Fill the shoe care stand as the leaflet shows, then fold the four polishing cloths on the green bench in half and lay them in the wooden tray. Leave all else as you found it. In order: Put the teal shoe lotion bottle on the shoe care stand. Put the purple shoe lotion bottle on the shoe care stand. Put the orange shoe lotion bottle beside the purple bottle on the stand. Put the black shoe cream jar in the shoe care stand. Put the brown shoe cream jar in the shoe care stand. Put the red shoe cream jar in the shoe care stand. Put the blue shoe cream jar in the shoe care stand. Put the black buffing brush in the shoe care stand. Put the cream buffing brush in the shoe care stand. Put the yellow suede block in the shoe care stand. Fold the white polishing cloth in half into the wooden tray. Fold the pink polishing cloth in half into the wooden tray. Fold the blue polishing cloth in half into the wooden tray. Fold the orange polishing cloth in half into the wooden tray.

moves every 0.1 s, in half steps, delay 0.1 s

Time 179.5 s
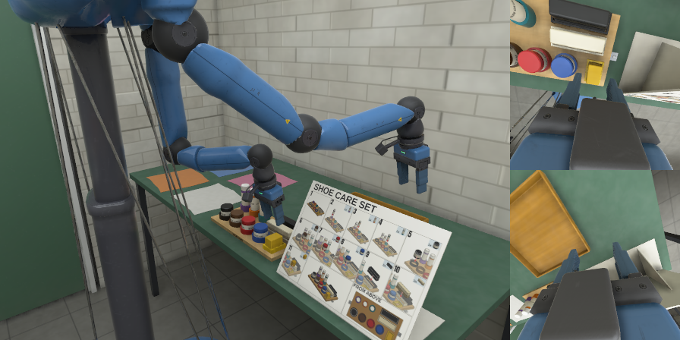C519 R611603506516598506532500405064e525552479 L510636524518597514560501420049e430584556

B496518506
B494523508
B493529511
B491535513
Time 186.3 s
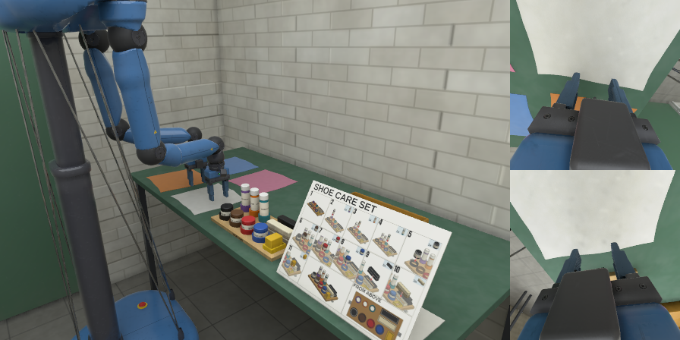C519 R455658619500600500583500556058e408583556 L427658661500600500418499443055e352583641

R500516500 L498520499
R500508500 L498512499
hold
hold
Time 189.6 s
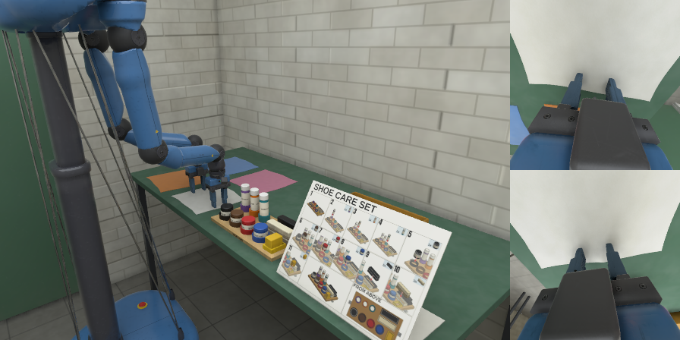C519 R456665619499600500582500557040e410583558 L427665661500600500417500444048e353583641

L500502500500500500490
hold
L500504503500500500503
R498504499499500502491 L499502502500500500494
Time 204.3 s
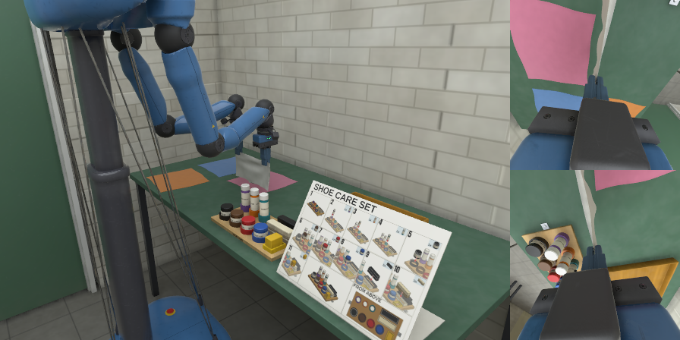C519 R509621618500600500581500559003e463580555 L480622659500600500419500442003e408580630

B503455501
B503450501
L499498499 B504446501
B504443501
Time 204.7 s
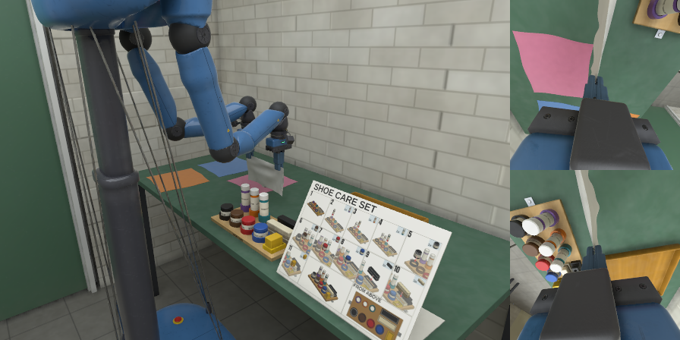C519 R523621602500600500581500559003e477580538 L493622643500600500419500442003e422580613

B504440500
B504438500
B505437501
B505436501
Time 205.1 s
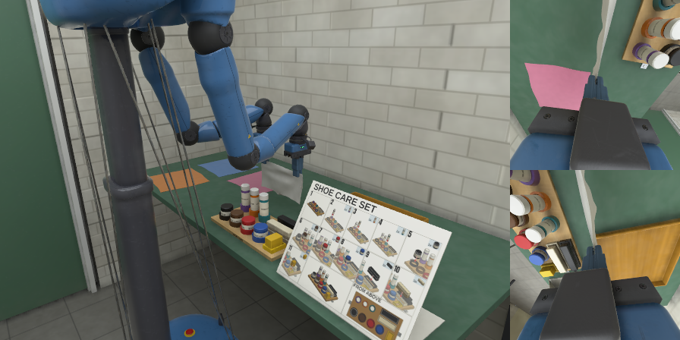C519 R540622581500600500581500559003e494580517 L510622622500600500419500442003e439580593

B504437501
B504438501
B504440501
B504442500
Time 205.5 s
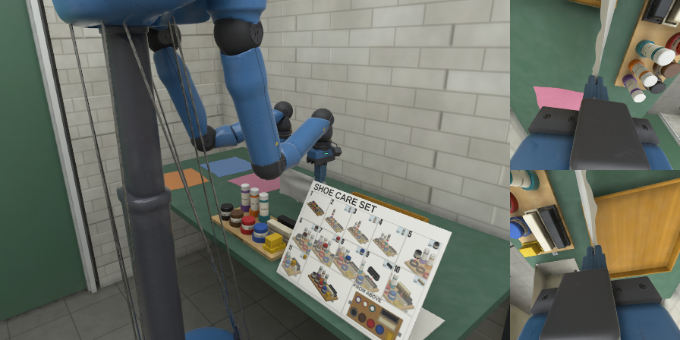C519 R558622560500600500580500559003e512580496 L528621601500600500419500441003e457580572

B504445500
B504449501
B503454501
B502460500
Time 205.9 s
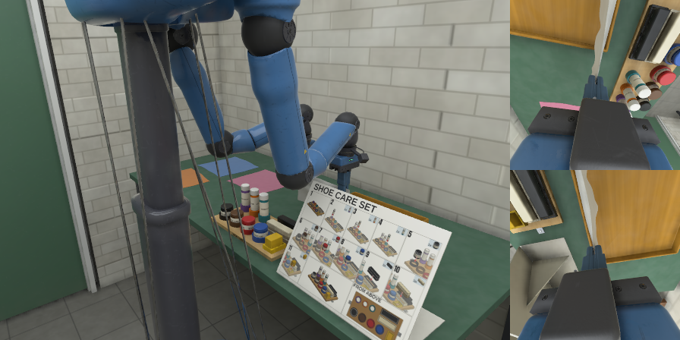C519 R573622542499600500580500560003e527580479 L543622583500600501419500441003e471580554

B502466500
B502472500
B502478500
B501484500
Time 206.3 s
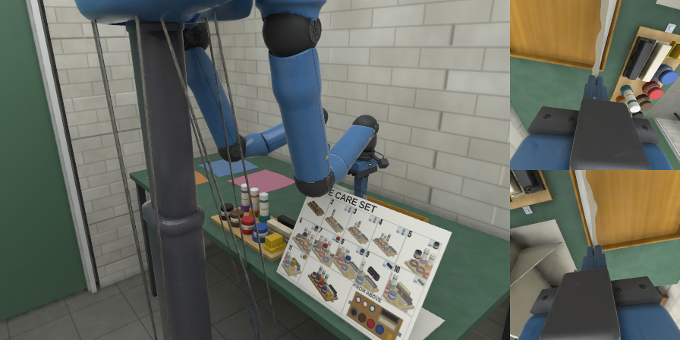C519 R582622532499600500580500560003e534580471 L552621573500600501419500441003e478580546

B500491501
hold
hold
hold
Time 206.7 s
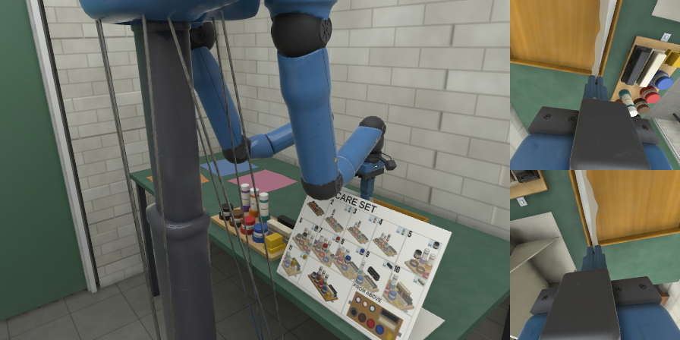C519 R585622529499600500580500560003e536580468 L554622570500600501419500441003e481580543

hold
hold
hold
hold
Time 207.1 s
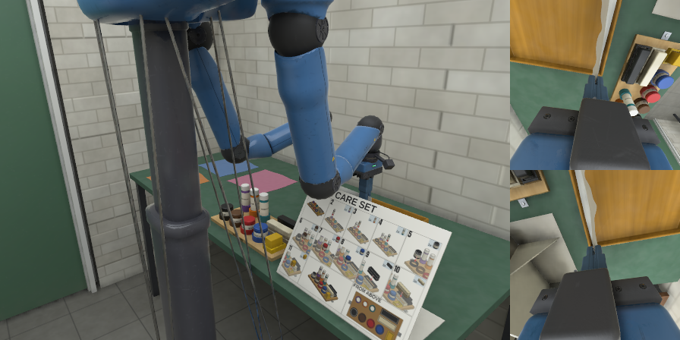C519 R584622530500600500580500560003e536580468 L554622570500600500419500441003e481580543

hold
hold
R496510499499500501500 L496510499499500501500
R494522497496500504500 L494522497496500504500
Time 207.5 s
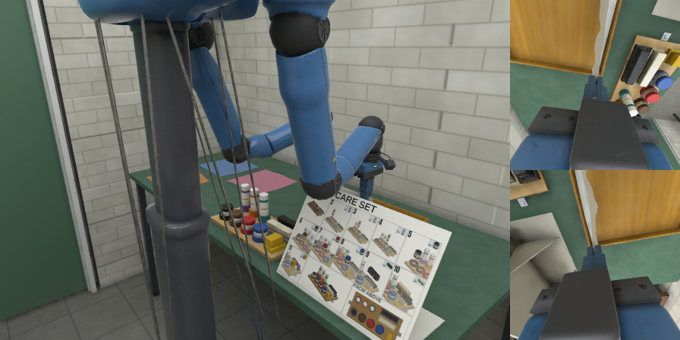C519 R584622529500600500580500560003e536580468 L554622570500600500419500441003e481580543

R496532496495500506500 L493530496495498506500
R496536496495500506500 L494536495495498506500
R496538496495500506500 L496538496495500509500
R496536499495500506500 L496536499495500509500
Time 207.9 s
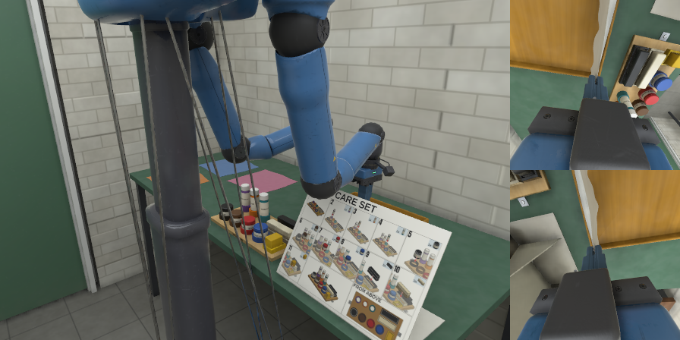C519 R583628529496600497580506560003e537580468 L553628569496600497420495440003e481580543

R500532503496500504500 L500534503496498504500
R506528505497500503500 L505530507497498503500
R512526508 L510526509
R515524511499500501500 L515522511
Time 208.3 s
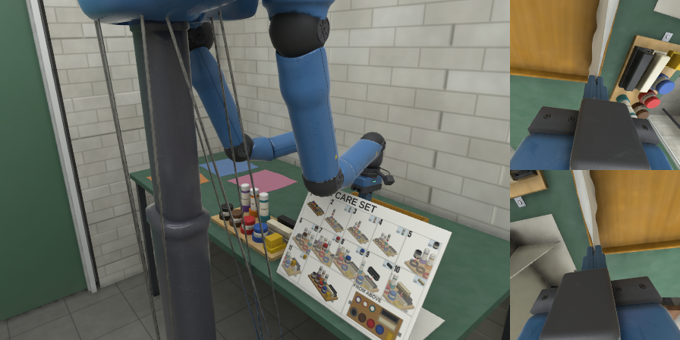C519 R583636529492599493580511559003e539579470 L553636570491599493421489440003e484579544

R516522512 L516522512499500501500
R516520512 L516522512
R516520512 L516520512
R518522513500500500500 L516520512
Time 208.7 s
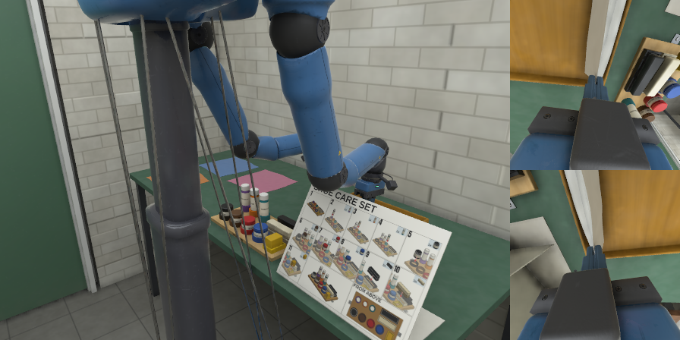C519 R587641532491599493580512559003e543576475 L557642573490599492421487440003e489576547

R516522512 L516520512
R516520512 L516522512
R516520512 L518522513
R518520513 L516520512
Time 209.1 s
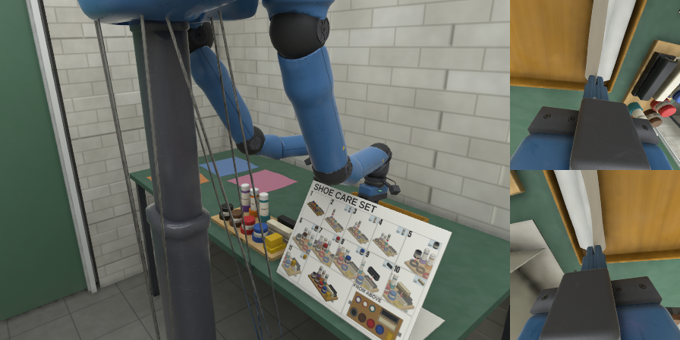C519 R591646535491599492580512559003e547573479 L560647575490599492421488440003e494574550

R516522512 L516520512
R516520512 L516520512501500499500
R516518512503500497500 L515518513503500497500
R516516512504500496500 L515518513504500496500
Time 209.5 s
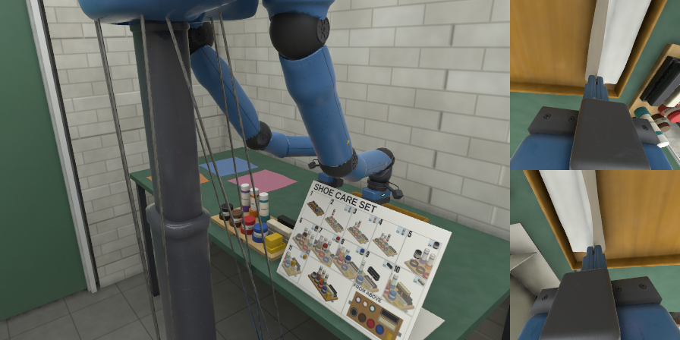C519 R595651538491599493580512559003e551570483 L564651578491599493421488440003e499570552

R516518512504500496500 L516518512503500494500
R516518512504500496500 L516516512503500494500
R516518512504500496500 L516516512504500496500
R516516512504500493500 L516518512505500494500
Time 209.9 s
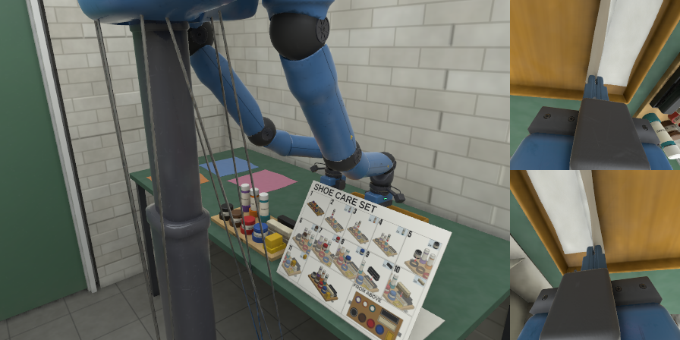C519 R598655540494600496580507559003e554567487 L567655581494600495420492440003e503568554

R515514511504500493500 L516516512505500494500
R513514509504498496500 L515514511504500496500
R513514509504500496500 L515512511503500494500
R515512511504500496500 L512514511503500494500
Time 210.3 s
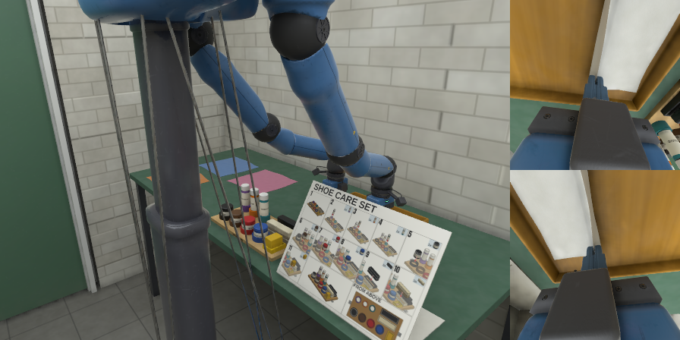C519 R601659543498600498580503560003e556564489 L571659583498600498420497440003e507565556

R513512509504500496500 L513512509504500496500
R512510508504500496500 L512510508504500496500
R504506504
R501502501
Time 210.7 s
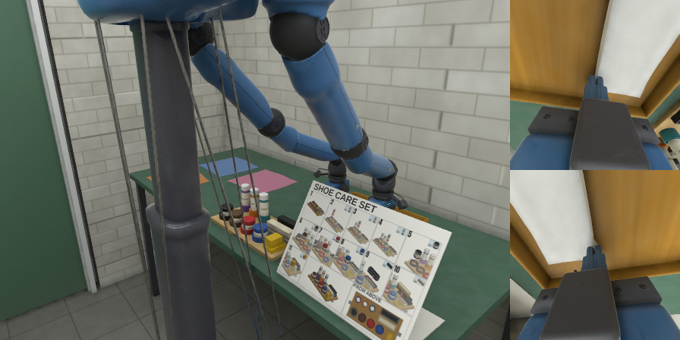C519 R604661545501600501580498560003e559561492 L574661585502600501420502440003e510562557

L497502500
hold
hold
hold
R503500503500500497500 L503502503501500499500
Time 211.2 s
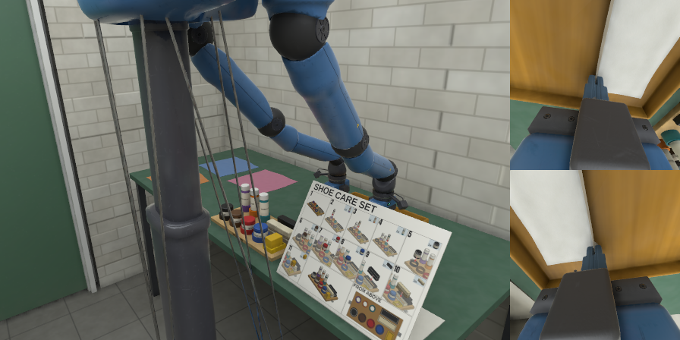C519 R604661545501600501580498560003e559561492 L574661586502600501420502440003e510562557

R509500505501500496500 L507502504503500497500
R510500507504500496500 L510500507503500497500
R512498508504500496500 L512498508504500496500
R510498507501500496500 L510498509
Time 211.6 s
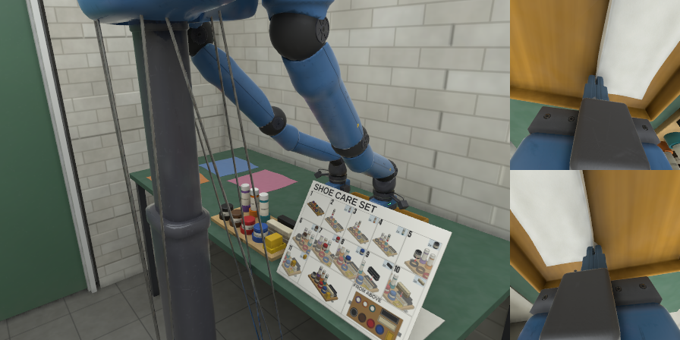C519 R606661546504600503580495560003e559561492 L576661587504600502420504440003e511561558

R509498508501500496500 L507498507503500497500
R506500505
hold
L500500500
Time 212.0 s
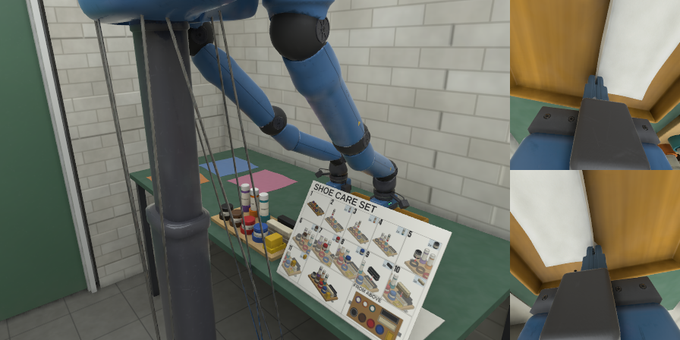C519 R607661547506600504580493560003e560560494 L577661588506600504420507440003e511561558

hold
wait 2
R500500500500500500518 L500500500500502500518
hold
hold
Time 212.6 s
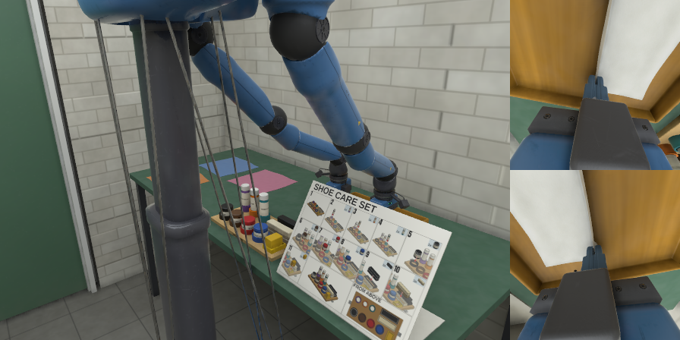C519 R607661547506600504580493560003e560559494 L577661588506600504420507441003e511561558

hold
hold
hold
hold
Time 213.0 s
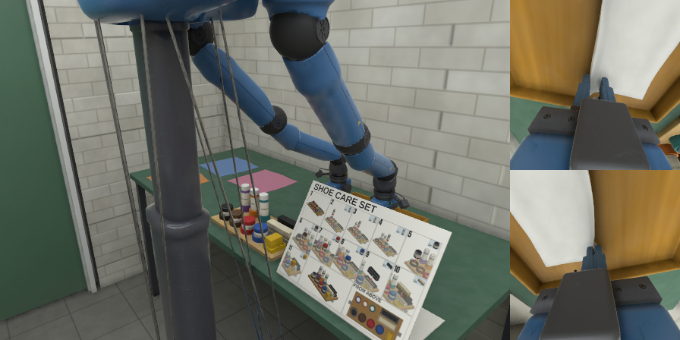C519 R607661547506600504580493560003e560559494 L577661588506600504420507441021e511561558

hold
hold
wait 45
R500498497
hold
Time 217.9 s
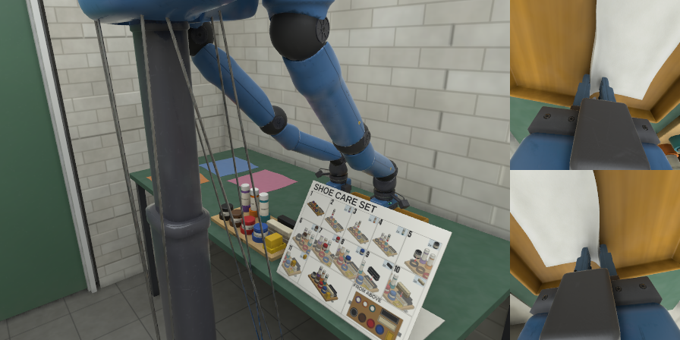C519 R607661547506600504580493560021e560559494 L577661588506600504420507441021e511561558

hold
hold
R503500503503500497500 L504502504503500497500
R507502507505500494500 L509504508507500493500
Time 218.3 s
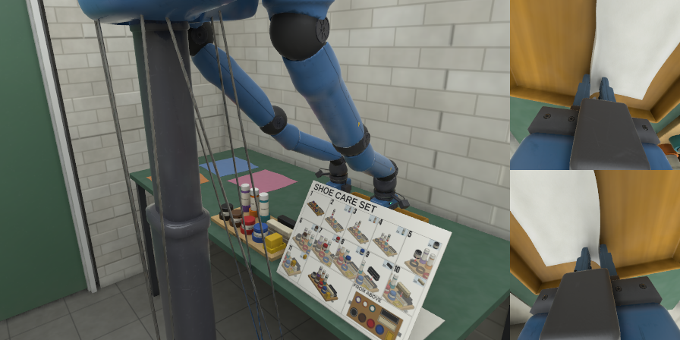C519 R607661547506600504580492560021e559561493 L577661588506600504420507441021e511561558

R510504509507500493500 L512502508507500493500
R513502509507500493500 L512502508505500491500
R513500509505500491500 L513500509505498491500
R513500509504500493500 L512500511505498494500
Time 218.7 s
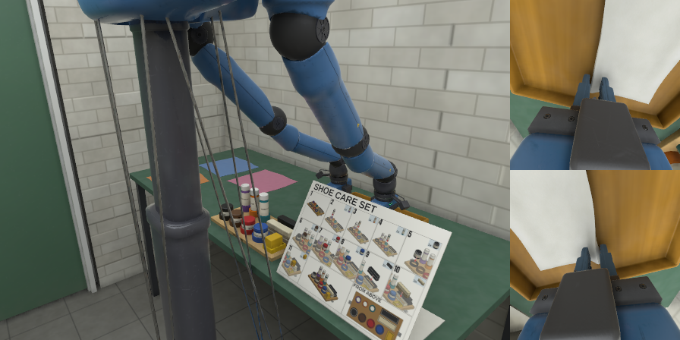C519 R610662549512599509579485559021e559561492 L580662590512599509421515441021e510562557

R512500511505500494500 L515498511505500494500
R515498511505500494500 L513498509505500494500
R512500508504500496500 L512500508504500496500
R512498508504500496500 L510498507503500494500
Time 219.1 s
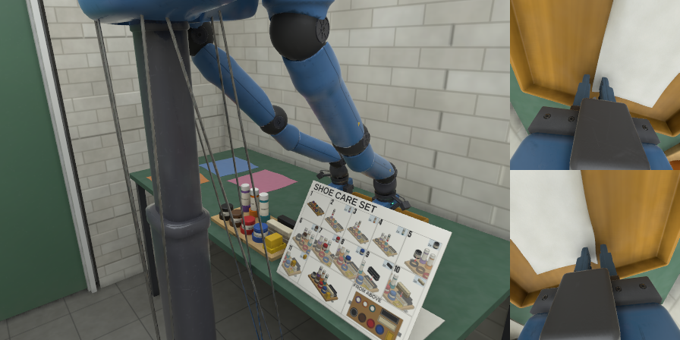C519 R613662551516598512578480559021e560560493 L582662592516598512422520441021e512561558

L506498505
hold
hold
L499500499
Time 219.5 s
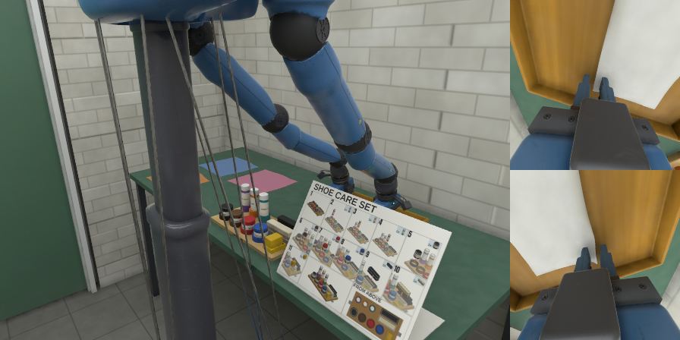C519 R614662552518597514578478558021e561559494 L584662593518597513422523441021e513559558

hold
hold
R500490500 L500490500
R500480500 L500480500
R499472499 L499472499
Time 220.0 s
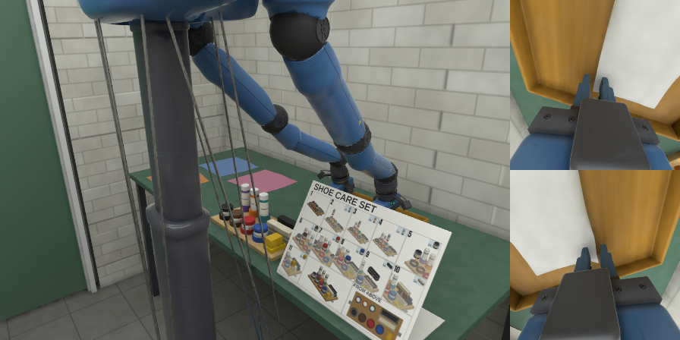C519 R614661552518597514578478558021e560560493 L584661593518597513422523441021e511561558

R496466499500500500506 L497468497500500500506
R493464496497500503500 L493466496499500504500
R490464493493500507520 L490462493495502509520
R485458489489500512500 L485456489491502513500
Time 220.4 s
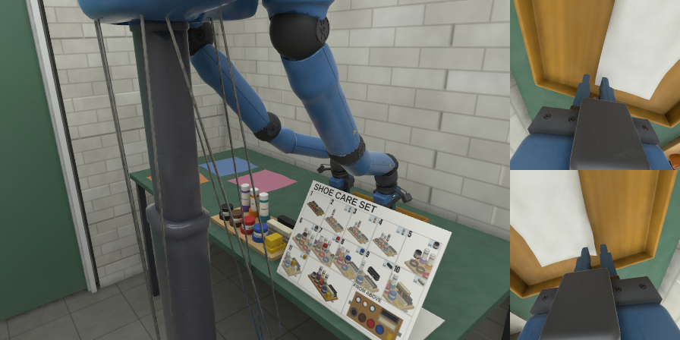C519 R613653551516598512578480559026e555566488 L583653592516598512422521441034e505566555

R479450484488502516519 L478452485488500516512
R478450483487502518500 L478450483487500518500
R478456483488500516504 L479454484488500516504
R484466488492500512500 L485466489492500512500
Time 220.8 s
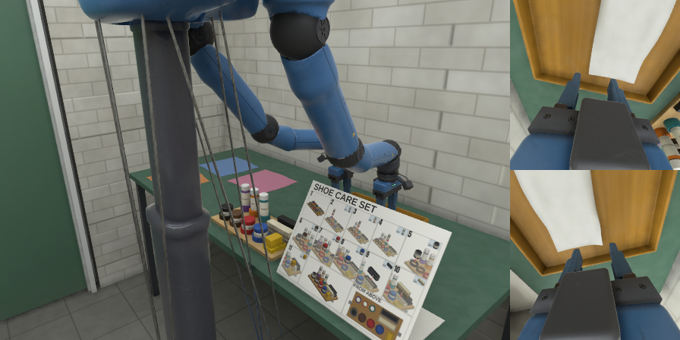C519 R609643548505600503580494559057e555566487 L579643589505600503420506441056e504567555

R491480492493500507500 L491480495493500507500
R497490497 L497490497
hold
hold
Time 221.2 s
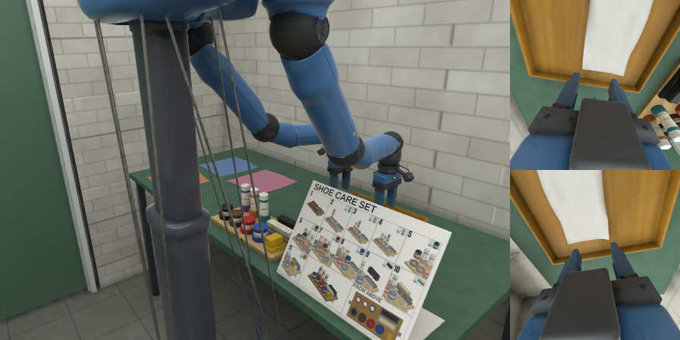C519 R607639547500600500580500559057e555566487 L577639588500600500420500441056e505566556

hold
hold
B500503500
B500508500
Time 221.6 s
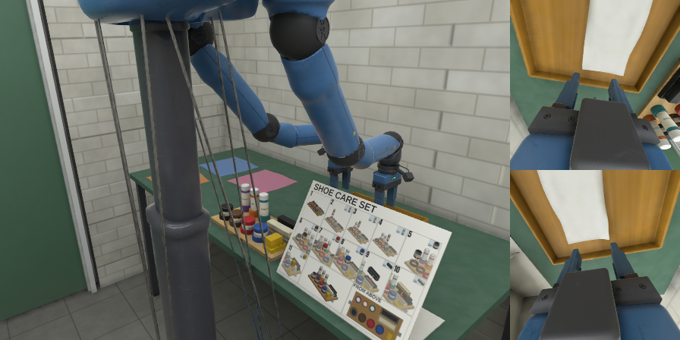C519 R607639547500600500580500559057e555566487 L577639588500600500420500441056e505566556

R499500501 B500515500
B500521501
B500528501
B500533500
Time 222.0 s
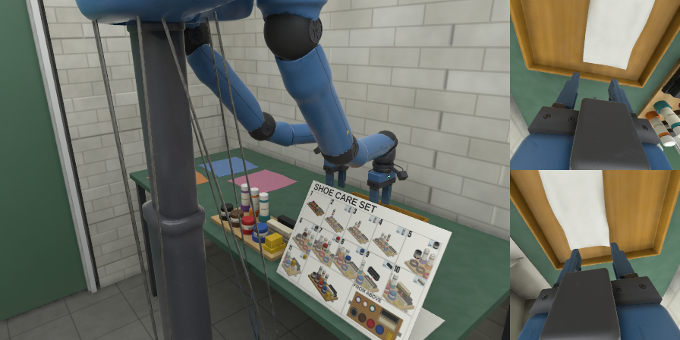C519 R602639554500600500580500560057e550566495 L572639595500600500420500440056e499566563

B500539500
B500543501
B500547501
B500551500
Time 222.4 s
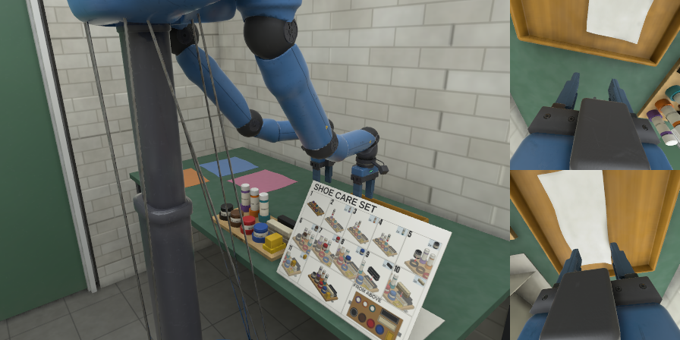C519 R590639570500600500580500560057e539566510 L560639611500600500420500440056e488566578

B500556500
B500559501
B500561501
B501562501
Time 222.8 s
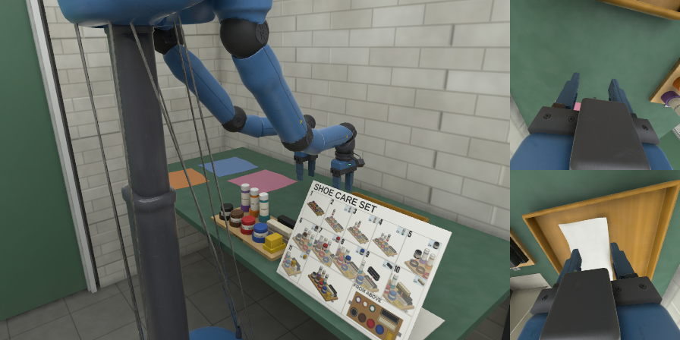C519 R575639591500600500580500560057e523566531 L544639631500600500420500440056e473566599

B501563501
B500564501
B500564501
B500564501
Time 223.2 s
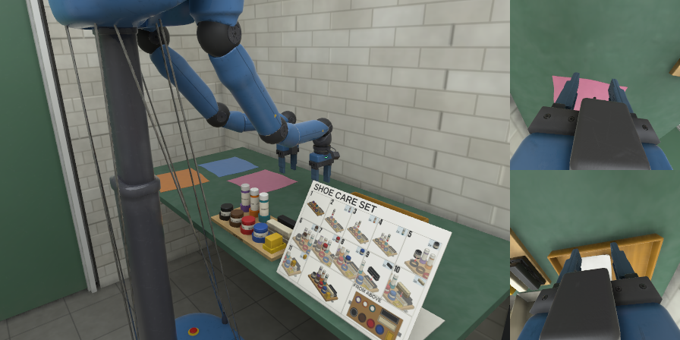C519 R558639614500600500580500560057e507566554 L527639655500600500420500440056e456566622

B500562501
B500561501
B500558501
B500555501
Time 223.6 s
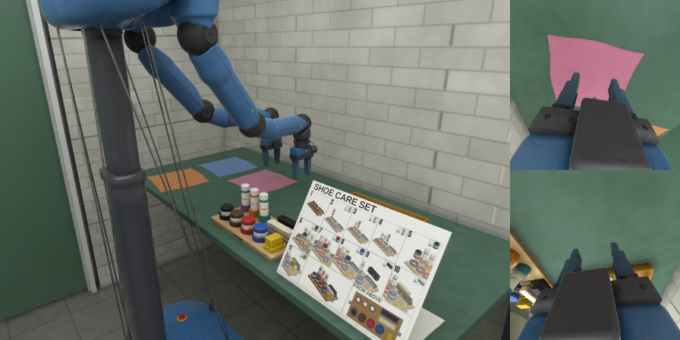C519 R543639633501600500580500560057e494566571 L512639674501600500420500440056e443566638

B500551501
B500548500
B500543500
B500538501
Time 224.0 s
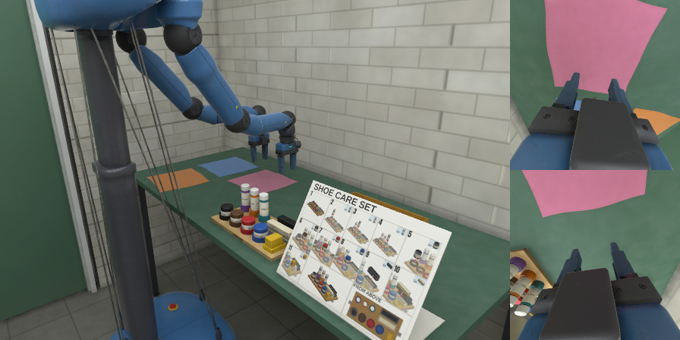C519 R528639653501600499580500560057e477566593 L498639694501600499420500440056e426566660

B500532501
B500527500
B500521500
B500515500
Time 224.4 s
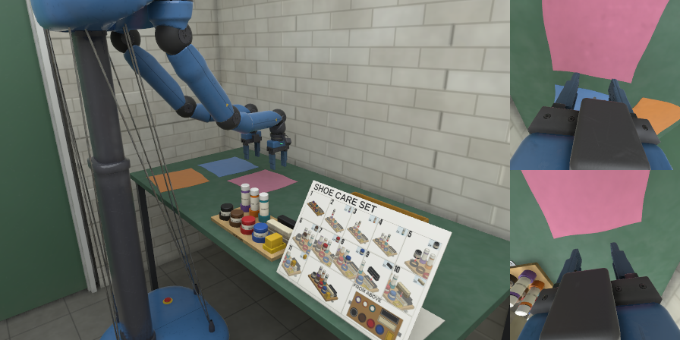C519 R521639663501600499580500561057e470566603 L490639704501600499420500439056e419566670

B500509500
hold
hold
hold
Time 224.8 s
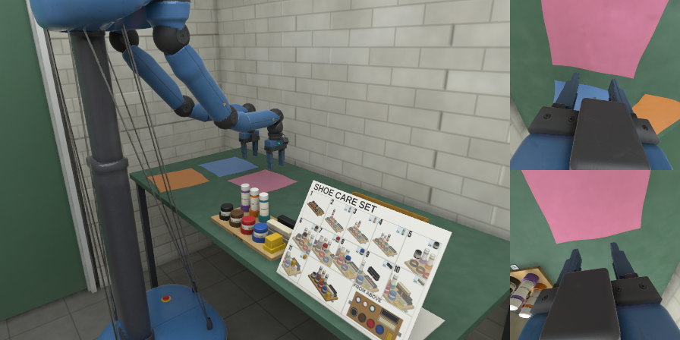C519 R519639665501600499580500561057e469566605 L489639706501600500420500439056e417566672

hold
hold
hold
R499502501 L499502501
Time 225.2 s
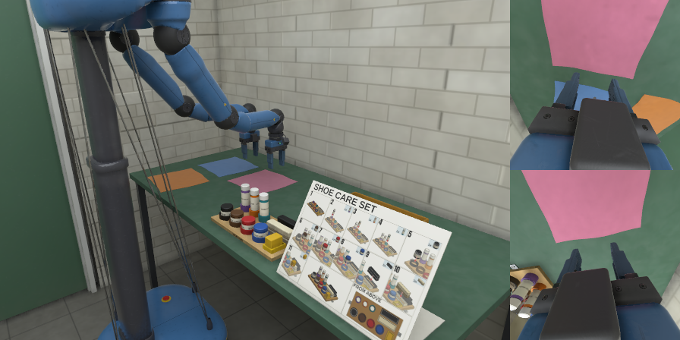C519 R520639665500600500580500561057e469566605 L489639705500600500420500439056e417566672

R500512500e500512500 L500512500e500512500
R501528499e500530500 L501528499e500530500
R500542497e500542500 L500542497e500542500
R500548500e500542500 L500546500e500542500
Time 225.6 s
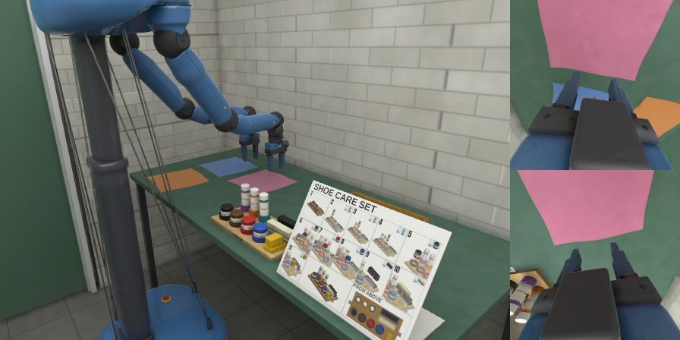C519 R520643665500600500580500561057e469569605 L489644705501600500420500439056e418569672

R499546501e500540500 L499546501e500542500
R499534501e499542499 L499536501e500542500
R500516500e499530499 L499518499e499530499
hold
